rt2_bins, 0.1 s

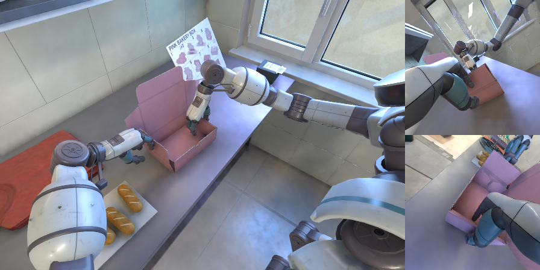R 731 7 29, 2 -14 -99, -8 99 -15, 27, tips 22 26 153, 22 91 155, 9 54 93. L 709 291 113, 5 -47 -88, -9 88 -47, 15, tips 22 -33 153, 23 -83 154, 9 -54 93. Camera 237 505 738, 47 -49 -73, -69 -72 4

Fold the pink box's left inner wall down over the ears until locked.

0 128 128 128 128 128 128 171 128 128 128 128 127 128 128 128 128 129 117 126 125 128 127 222 128 128 128 128 128 128 128 128 128
